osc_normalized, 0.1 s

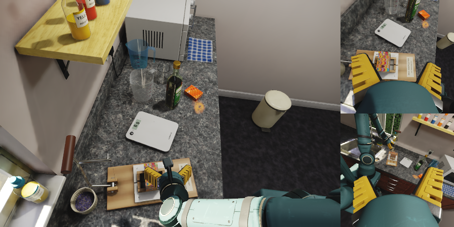R 347 -85 1442, -21 93 -31, 87 32 38, 87. L 156 554 1143, 76 16 -63, 19 -98 -3, 87. Camera -76 570 1773, 59 0 -81, 10 -99 7

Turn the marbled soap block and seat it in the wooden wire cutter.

[0.000, 0.000, 0.000, 0.000, 0.000, 0.000, -1.00, -0.005, 0.041, -0.064, -0.003, 0.018, 0.008, -1.00]
